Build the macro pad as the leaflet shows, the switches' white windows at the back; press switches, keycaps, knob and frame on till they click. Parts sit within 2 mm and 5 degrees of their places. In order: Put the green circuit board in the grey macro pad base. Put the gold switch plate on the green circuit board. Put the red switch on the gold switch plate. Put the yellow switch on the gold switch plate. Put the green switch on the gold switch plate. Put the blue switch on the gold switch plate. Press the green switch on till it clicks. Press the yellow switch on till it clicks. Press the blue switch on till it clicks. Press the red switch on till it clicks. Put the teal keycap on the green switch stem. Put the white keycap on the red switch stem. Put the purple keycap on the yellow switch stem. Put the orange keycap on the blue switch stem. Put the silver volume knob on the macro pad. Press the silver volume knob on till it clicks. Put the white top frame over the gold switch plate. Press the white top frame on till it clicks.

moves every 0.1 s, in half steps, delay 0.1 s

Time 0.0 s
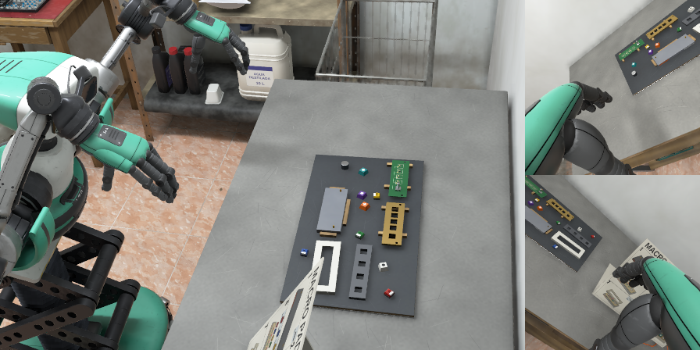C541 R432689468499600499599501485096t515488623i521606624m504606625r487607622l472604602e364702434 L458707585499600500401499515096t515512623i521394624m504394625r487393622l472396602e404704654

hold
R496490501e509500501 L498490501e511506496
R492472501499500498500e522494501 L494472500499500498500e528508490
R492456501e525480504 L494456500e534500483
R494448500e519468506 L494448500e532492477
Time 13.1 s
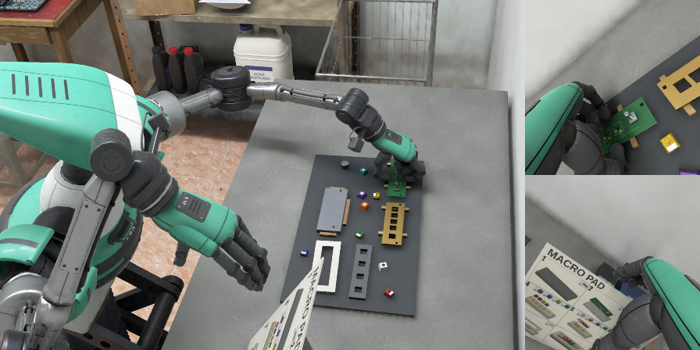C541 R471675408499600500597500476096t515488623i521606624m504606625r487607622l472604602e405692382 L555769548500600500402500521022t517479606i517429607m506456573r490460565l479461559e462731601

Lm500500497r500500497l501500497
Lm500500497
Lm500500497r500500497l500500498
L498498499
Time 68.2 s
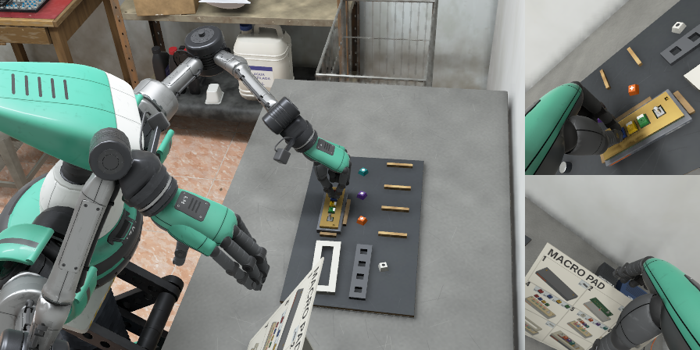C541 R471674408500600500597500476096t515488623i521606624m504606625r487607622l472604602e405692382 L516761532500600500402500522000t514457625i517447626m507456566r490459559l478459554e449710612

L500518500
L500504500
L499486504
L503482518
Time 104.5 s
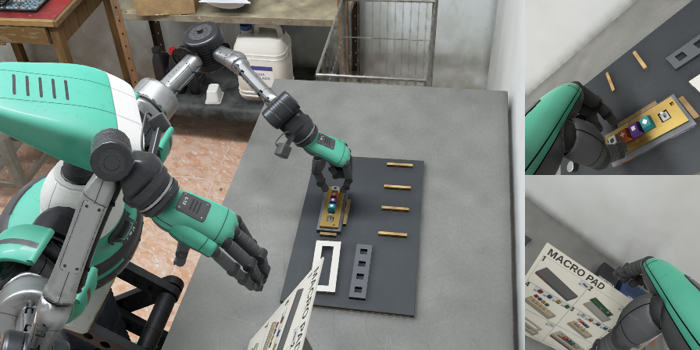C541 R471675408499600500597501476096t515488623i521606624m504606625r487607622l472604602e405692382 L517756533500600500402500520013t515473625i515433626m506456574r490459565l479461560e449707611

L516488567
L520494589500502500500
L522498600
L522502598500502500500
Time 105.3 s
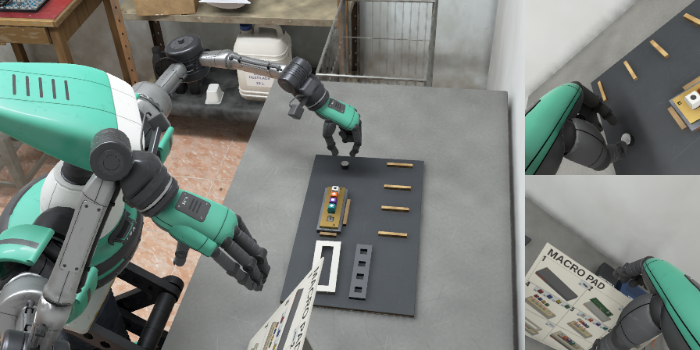C541 R471675408499600500597500476096t515488623i521606624m504606625r487607622l472604602e405692382 L525758564500600500402500522013t515473625i515433626m506456574r490459566l479461560e434719621

L499514502
hold
hold
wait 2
L500510500
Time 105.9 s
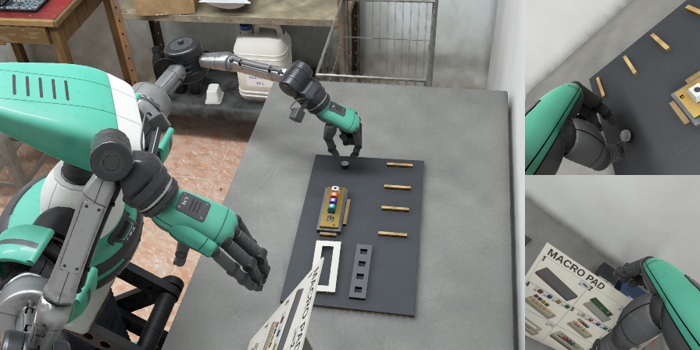C541 R471675408499600500597500476096t515488623i521606624m504606625r487607622l472604602e405692382 L525760564500600500402500522013t515473625i515433626m506456574r490459566l479461560e434719621

L501520498
L501524498
L500524500
L500518500
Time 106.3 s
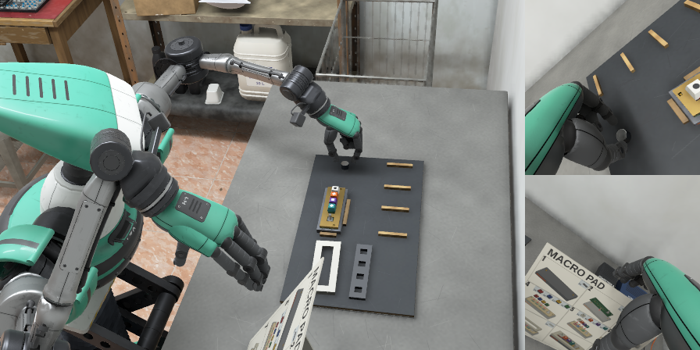C541 R471675408499600500597500476096t515488623i521606624m504606625r487607622l472604602e405692382 L526764564500600500402500522013t515473625i515433626m506456574r490459566l479461560e434720621

L500512500
hold
hold
Lt500496500i500504500
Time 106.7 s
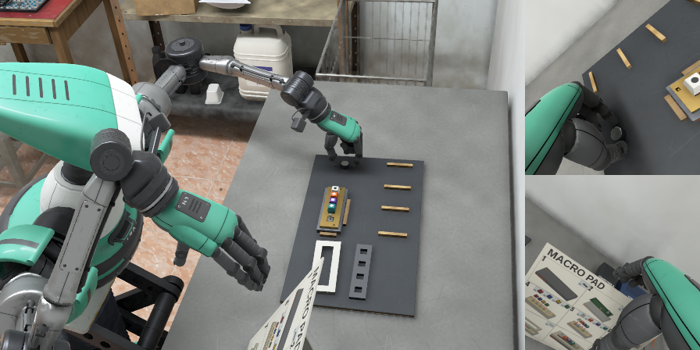C541 R471675408499600500597500476096t515488623i521606624m504606625r487607622l472604602e405692382 L526766564500600500402500522013t515473625i515433626m506456574r490459566l479461560e434720621

Lt500494500i500506500
Lt500494500i500506500
Lt500495500i500506500
Lt500498499i500504499
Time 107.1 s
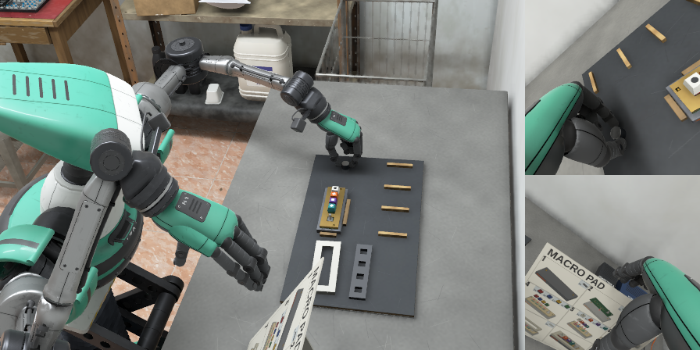C541 R471675408499600500597500476096t515488623i521606624m504606625r487607622l472604602e405692382 L526766564500600500402500522006t515468625i515438626m506456574r490459566l479461560e434720621

Lt501493497i502508497m500500498r500500499l500500498
Lt501489496i502511496m500500497r500500497l501500497
Li501509497m500500497
Li501509497m500500497r500500497l501499497
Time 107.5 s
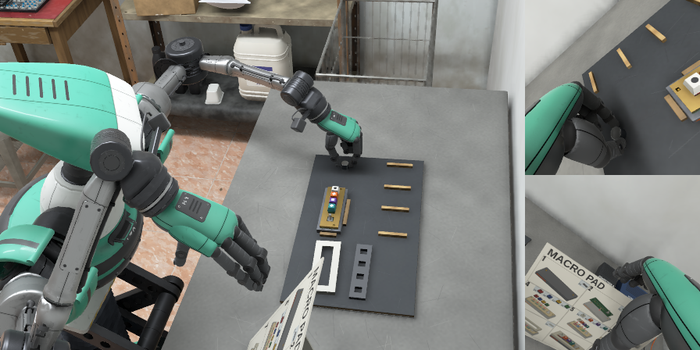C541 R471675408499600500597500476096t515488623i521606624m504606625r487607622l472604602e405692382 L526766564500600500402500522005t515468624i516440625m507456572r490459564l479461557e434720621

Lm500500497r500500497
Lm500500497l500500498
L498496499m500500497r499500497l500500498
L498478499
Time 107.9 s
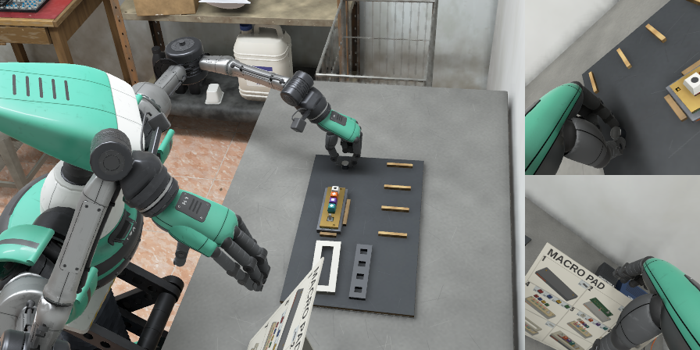C541 R471675408499600500597500476096t515488623i521606624m504606625r487607622l472604602e405692382 L526766564500600500402500522005t515468624i516440625m507456568r491459560l479460555e434720621

L498458499m500500497r500499497l500499498
L496450491
L494456477m500500497r500499498l500499498
L490466456
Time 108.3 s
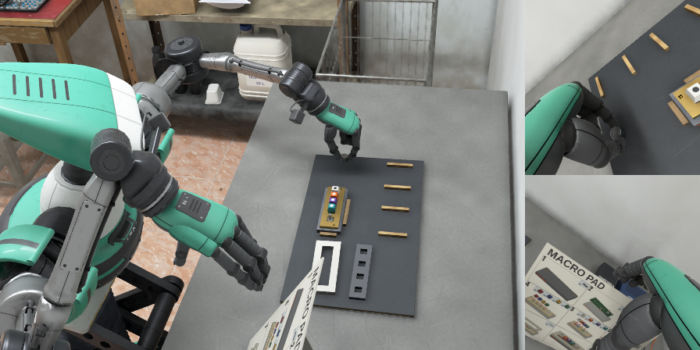C541 R471675408499600500597500476096t515488623i521606624m504606625r487607622l472604602e405692382 L525758563501600500402501522005t515468624i516440625m507456565r490459557l479459552e435718620

L485478435e529470487
L483488420m500499499r500499499l500499499e535464481
L480494411e538462476
L476500408e543464473
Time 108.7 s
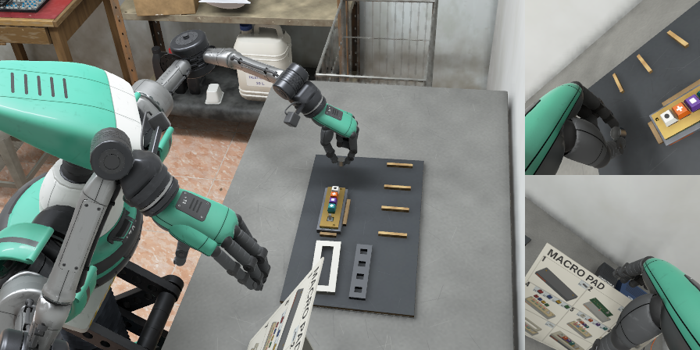C541 R471674408500600500597500476096t515488623i521606624m504606625r487607622l472604602e404691382 L522753551500600500402500522005t515468624i516440625m507456563r490458556l478459551e440713618

L478500409e545460467
L480498409
L478500410
L480506424
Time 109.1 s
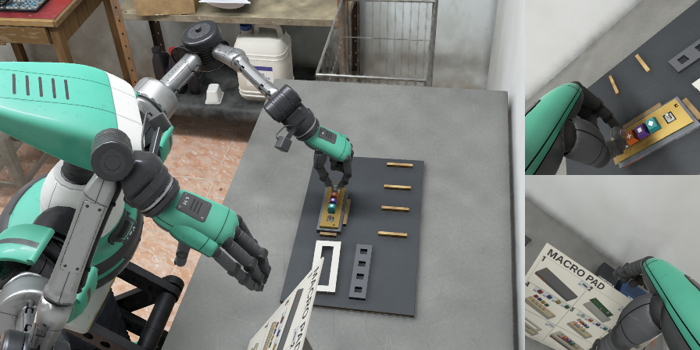C541 R471675408499600500597501476096t515488623i521606624m504606625r487607622l472604602e405692382 L517754531500600500402500522005t515468624i516440625m507455563r490458556l478458551e450705610

L486510440
L492512462
L495512482
hold
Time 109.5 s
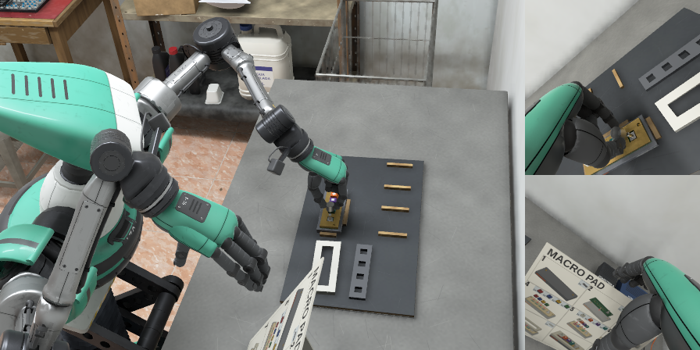C541 R471675408499600500597501476096t515488623i521606624m504606625r487607622l472604602e405692382 L514756517500600500402500522005t515468624i516440625m507455563r490458556l478458551e458700602

hold
hold
L500500500
hold
L500504500e499490496
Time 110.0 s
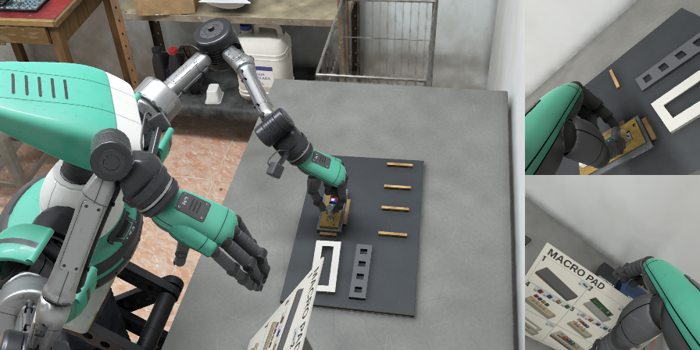C541 R471675408499600500597500476096t515488623i521606624m504606625r487607622l472604602e405692382 L513756517500600500402500522005t515468624i516440625m507455563r490458556l478458551e458700602

L500510500e501496496
L498510499
L498510499
L500506500
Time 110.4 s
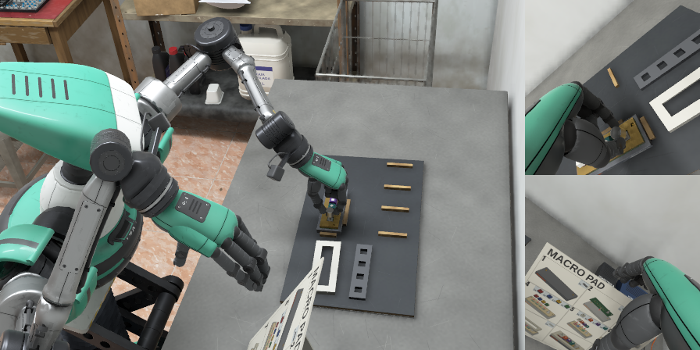C541 R471675408499600500597500476096t515488623i521606624m504606625r487607622l472604602e405692382 L513758517500600500402500522005t515468624i516440625m507455563r490458556l478458551e458700602

L500506500
L500506500
L500506500t501493498i501507498
Lt500497499i500502499
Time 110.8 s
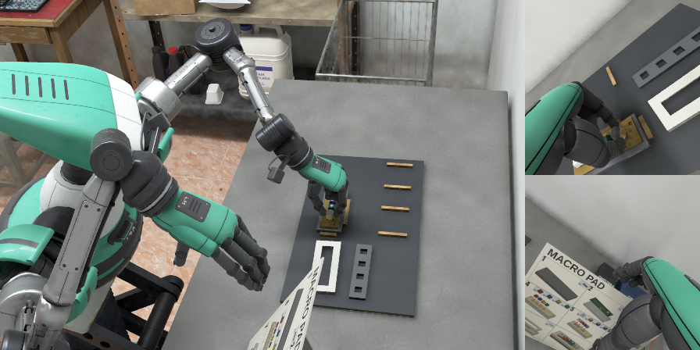C541 R471675408499600500597500476096t515488623i521606624m504606625r487607622l472604602e405692382 L513760517500600500402500522005t515468624i516440625m507455563r490458556l478458551e458701602

Lt500501500i500499500
Lt500501500i500499500
Lt500502500i500498500
Lt500502500
hold
Li500498500m500501503r500501502l500501502
L499496502m500500504r500501503l500501503
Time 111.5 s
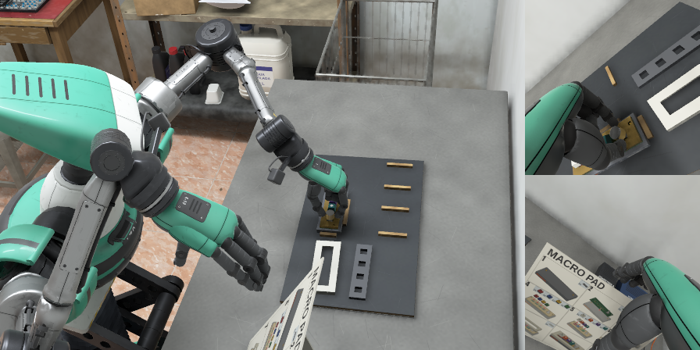C541 R471675408499600500597500476096t515488623i521606624m504606625r487607622l472604602e405692382 L513760517500600500402500522010t514471624i515437625m507455563r490458556l478458551e458701602

L498482501m500503505r500502507l501502506
L498468499m499501506l500501503
L500472500m499499504
L500484500m500499504r500499503l500500502
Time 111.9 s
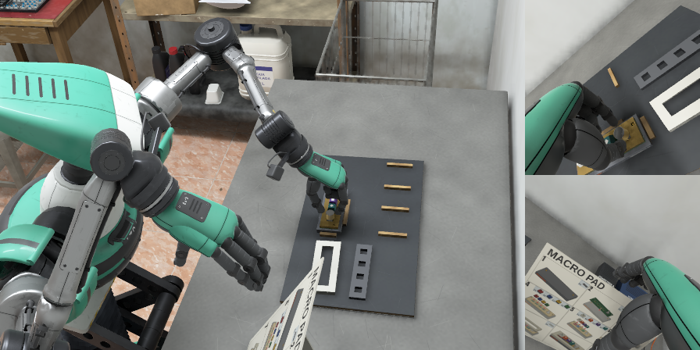C541 R471675408499600500597500476096t515488623i521606624m504606625r487607622l472604602e405692382 L513757517500600500402500522010t514471624i515435625m507458569r490460562l478460556e457700602

L500494500r500500502
Lm500500502r500500502
Lm500500502l500500502
hold
Ll501501502
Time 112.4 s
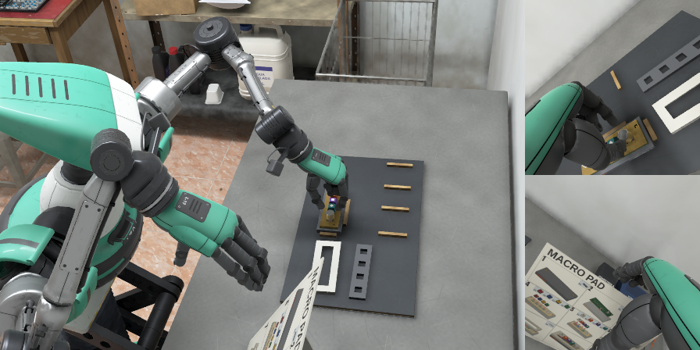C541 R471675408499600500597500476096t515488623i521606624m504606625r487607622l472604602e405692382 L513755517500600500402500522010t514471624i516435625m507457574r490460565l478460559e457700602

hold
L500502500t501498500i500502500
Lt501499500
L500502500t501495499i500505499m500500498r500500498l500500498
Lt500497500i500504500m499500500r500500501l500500499
Li500504500m500500501
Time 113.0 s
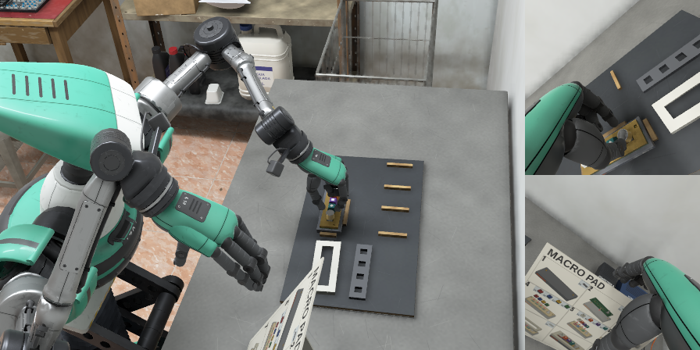C541 R471675408499600500597500476096t515488623i521606624m504606625r487607622l472604602e405692382 L513755517500600500402500522005t515468624i516438625m507457573r490460565l479461559e457700602

Lt499498501i500503501l500500501
Lt500497500i501504500
Lt500496500i501505500
Lt500496500i500506500
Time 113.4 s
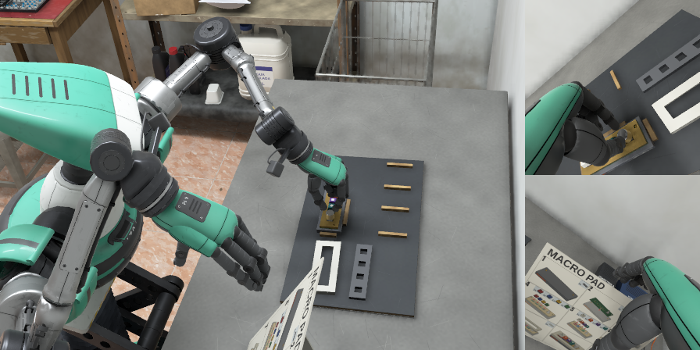C541 R471675408499600500597500476096t515488623i521606624m504606625r487607622l472604602e405692382 L513755517500600500402500522001t515466624i516442626m507457574r490460566l479461559e457700602

Lt500496500i500505500
Lt500496500i501504499
L498500499t500496500
L498510499t500496500
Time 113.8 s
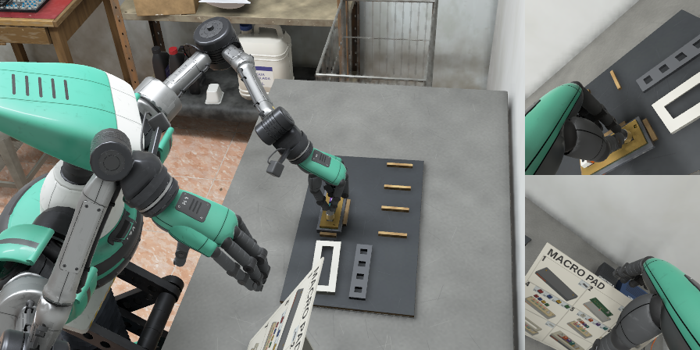C541 R471675408499600500597500476096t515488623i521606624m504606625r487607622l472604602e405692382 L513755517500600500402500522000t515461624i517448626m507457574r490460567l479461560e457700602

L500520500t500497499i500504499m500500499r500500499
L500524500t500497498i500507498m500500497r500500497l500500498
L499528502t501495498i501508498
L498528501t501494498m500500497r500500497l501500497
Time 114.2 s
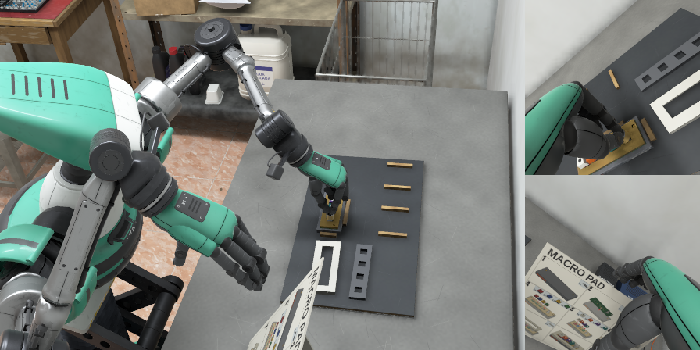C541 R471674408500600500597500476096t515488623i521606624m504606625r487607622l472604602e405692382 L514757517501600499402501522000t515461624i517449625m507457572r491460565l479461558e458701602

L497524503m500500497r500500497
L499508502m500500497l501499498e499490496
L499492502m500500497r499499497l500499498e497486497
L498482501501500502500e499494498
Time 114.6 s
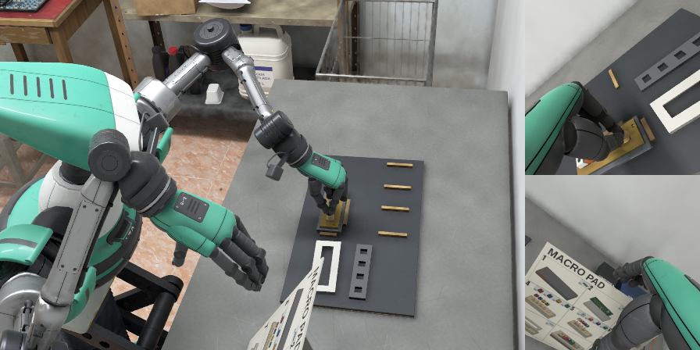C541 R471675408499600500597500476096t515488623i521606624m504606625r487607622l472604602e405692382 L513757517501600499402501522000t515461624i517450625m507457569r491460562l479461556e458700602

L498474501t501494499i501504499e498496499
Lm500500501r500499500
L498492499r500500501l500500501
Lt500493498i500505498l500500501
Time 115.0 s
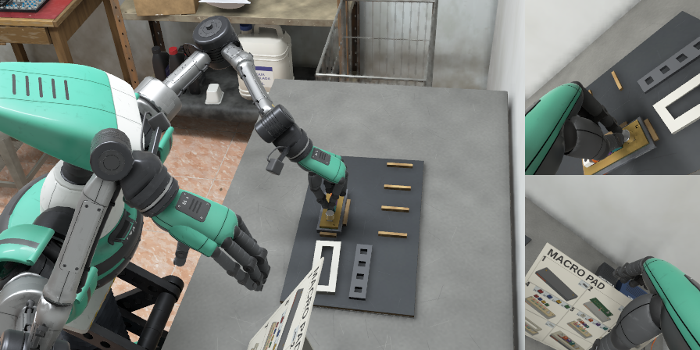C541 R471674408500600500597500476096t515488623i521606624m504606625r487607622l472604602e405692382 L513754517500600500402500522000t515461625i517450625m507457568r490459560l479460555e457699602

Li500506498m500500499r500500499l500500499
Lt501493498r500499499
L500500500t501499500i500497501m500500503
Lt500517503i500479504m499500521r500500501l501500500
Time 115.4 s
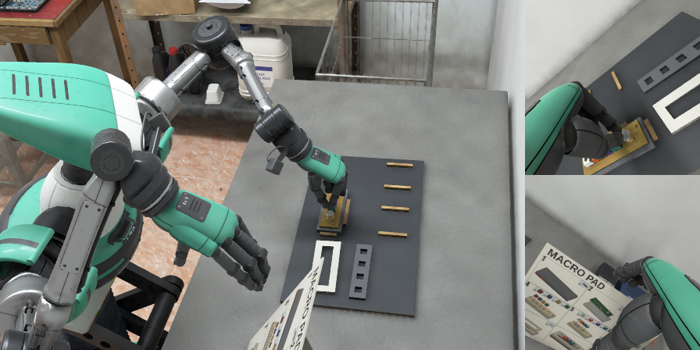C541 R471675408499600500597500476096t515488623i521606624m504606625r487607622l472604602e405692382 L513754517500600500402500522000t515460625i517449626m507457568r490459560l478460554e457699602

Lt500529503i502459502m498477548r500500502l501500502
Lt501540500i504454498m499452551l500500502
Lt501535496i505470497m501446532r500500502
Lt500525495i505487497r500500502l500500502
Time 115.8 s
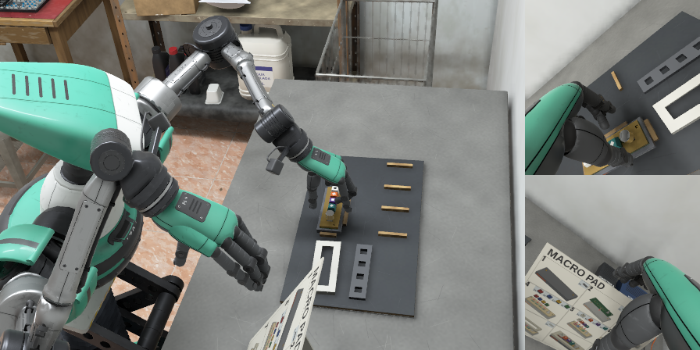C541 R471675408499600500597500476096t515488623i521606624m504606625r487607622l472604602e405692382 L513754517500600500402500522064t515494627i519406628m505424623r490459562l478460556e457699602

Li504491498m501481500r500500502
Lm500489499r500500502l500500502
Lr500500502
Ll500500501
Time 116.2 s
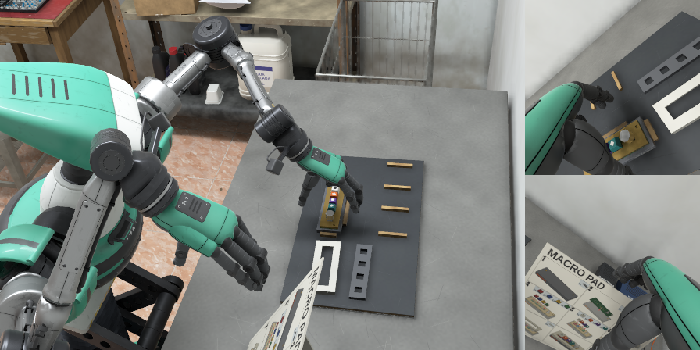C541 R471675408499600500597500476096t515488623i521606624m504606625r487607622l472604602e405692382 L513754517500600500402500522096t515512623i524395624m506395625r490459564l478460558e457699602

Lr500501501
L500498494t500489501i500510501m500506500r500501501l501501501
L497500480500498500500t500484501i500515501m500512500
L494502457t500485501i500514501m500512500
L491506429500498500500t500493500i500506500m500512500
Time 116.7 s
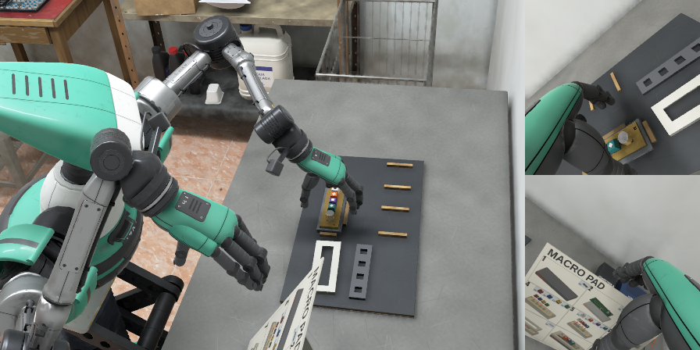C541 R471674408499600500597500476096t515488623i521606624m504606625r487607622l472604602e405692382 L513754514500600500402500521080t515500624i524407625m506403625r490460566l479461559e460697598

L488512409500496500500t500494500i500506500m500506500e547470422
L487516401m500505500e547470407
L487518407500498500500i500501500m500501500e539478415
L490518426498498499500t501488500i499505500m500506500r500500498l500500499
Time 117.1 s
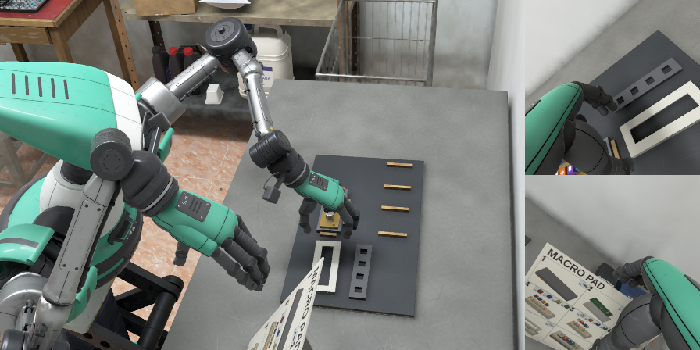C541 R471675408499600500597500476096t515488623i521606624m504606625r487607622l472604602e405692382 L511756497500600501402499519066t515493624i524414625m506411625r490460566l479461559e467692584

L492514454t500498500i500501500m500501500r499500500l500500501
L497508480t500502500m500502500r500500501l500500501
L499506496r500500501
L500502500
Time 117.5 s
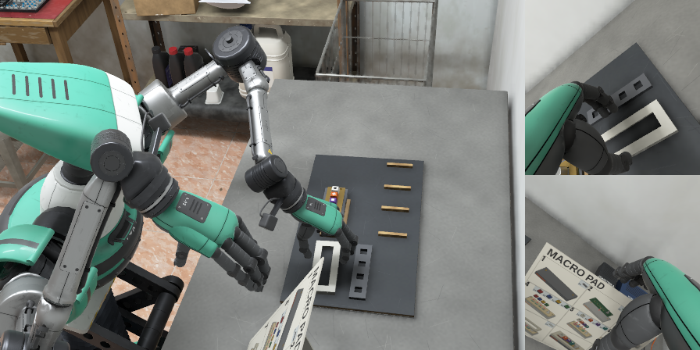C541 R471675408499600500597501476096t515488623i521606624m504606625r487607622l472604602e405692382 L509760486500600500402500518059t515489624i524415625m506414625r490460566l479461560e472691574

hold
hold
L500510500
L500520500500498500500
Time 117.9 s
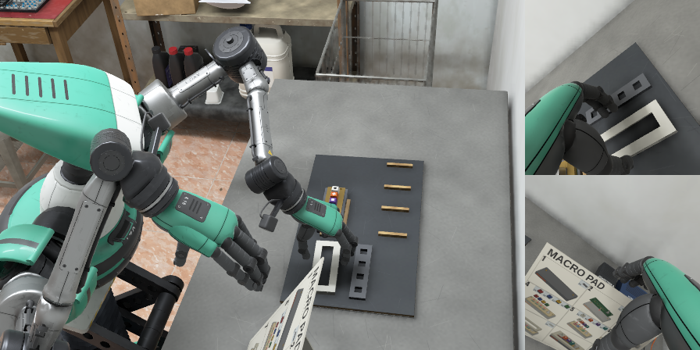C541 R471675408499600500597500476096t515488623i521606624m504606625r487607622l472604602e405692382 L509761486500600500402500518062t515491624i524415625m506415625r490460566l479461560e472692573

L498526501
L499524502
L500518500
L500512500
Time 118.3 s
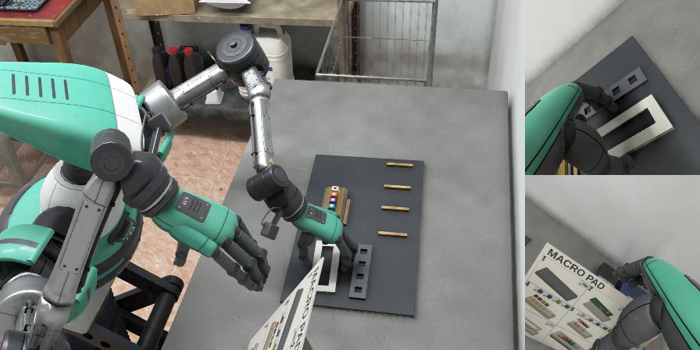C541 R471675408499600500597500476096t515488623i521606624m504606625r487607622l472604602e405692382 L509766486500600500401500517062t515491624i524415625m506415625r490460566l479461560e473694573

hold
hold
hold
Lt500494500i500505500m500505500
hold
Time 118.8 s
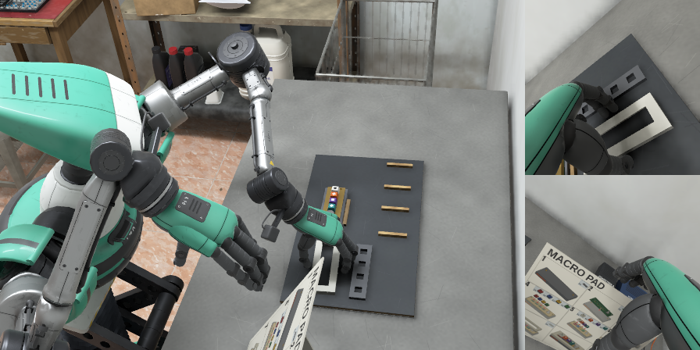C541 R471675408499600500597500476096t515488623i521606624m504606625r487607622l472604602e405692382 L509766486500600500402500517061t515491624i524415625m506415625r490460566l479461560e473694573

Li500505500m500505500
Lt500496500i500505500m500505500
Lt500496500i500505500m500505500
Lt500501500i500501500m500501500
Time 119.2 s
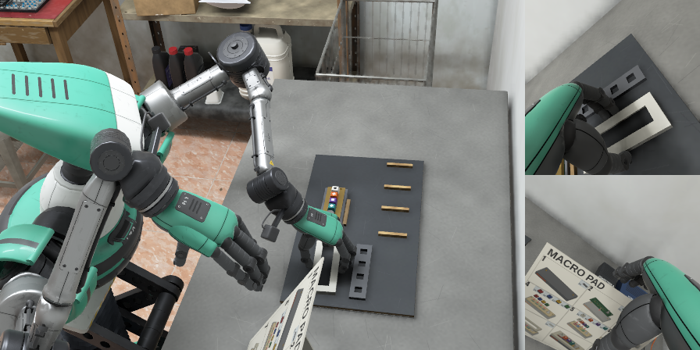C541 R471675408499600500597500476096t515488623i521606624m504606625r487607622l472604602e405692382 L509766486500600500401500517050t515487624i524422625m506422625r490460566l479461560e473694573

Lt500496500i500501500m500501500r500500499l500500499
Lt500491499i499503500m500502499r500500497l500500497
Lt501488499m500504499l501500497
Li499506499m500505499r500500497l501499497
Lm500506499r500500497l501499497
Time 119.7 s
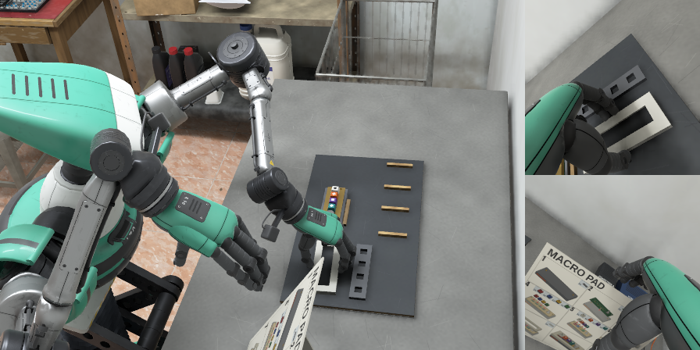C541 R471675408499600500597500476096t515488623i521606624m504606625r487607622l472604602e405692382 L509766486500600500401500517048t515485624i523422626m506422625r490460563l479461557e473694573

Lr500500497
Lt500489499r500500497l500500498
hold
Lr500499497l500500498
L498486499t501487498i500507499m500506498l500499498
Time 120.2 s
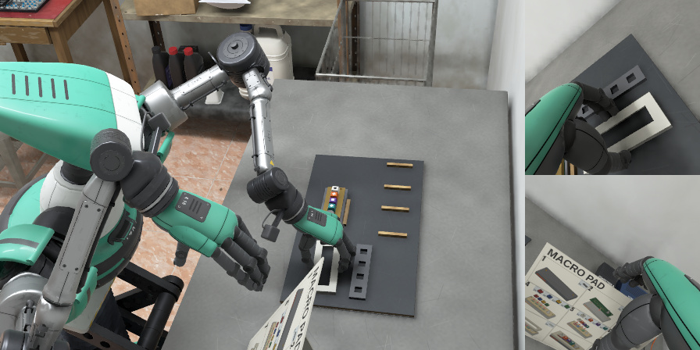C541 R471675408499600500597500476096t515488623i521606624m504606625r487607622l472604602e405692382 L509766486500600500401500517048t515485624i523422625m506422625r490460560l479460554e473694573

L498462499t501486498m500507499e492482500
L499448504r500499498l500499499e487478509
L501448511m500506499l500499499e485480515
L502460528r499499499
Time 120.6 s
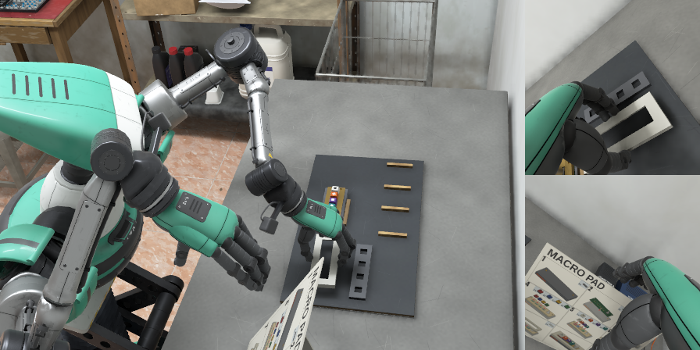C541 R471675408499600500597500476096t515488623i521606624m504606625r487607622l472604602e405692382 L509759487500600500401500517047t515485624i524423625m506422625r490458557l478459552e471691575

L508472552500502500500
L512484574
L514492591502504501500
L513496599e455528585
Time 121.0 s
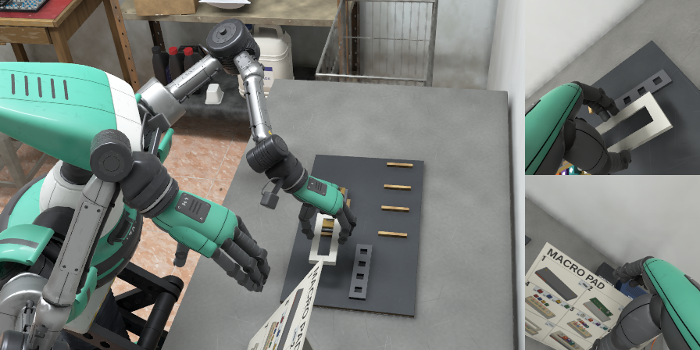C541 R471675408499600500597501476096t515488623i521606624m504606625r487607622l472604602e405692382 L511754496500600500402500518047t515485624i524423625m506422625r490458556l478458551e467692584

L515498602500502500500e447530583
L512502595500502500500e449534571
L512506582502504501500e454534558
L508512560
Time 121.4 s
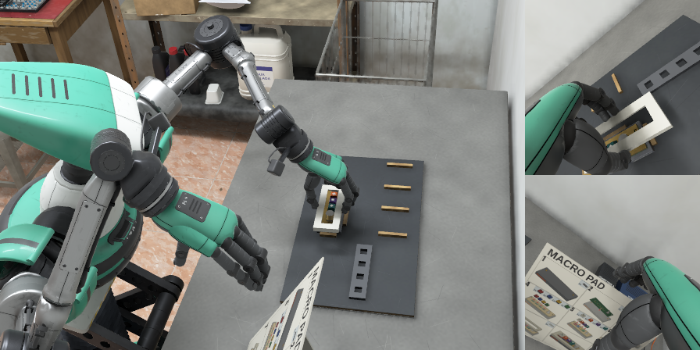C541 R471675408499600500597500476096t515488623i521606624m504606625r487607622l472604602e405692382 L514753518500600500402500520047t515485624i524423625m506422625r490458556l478458551e457699602

L505512535
L502510515
L501504504
hold
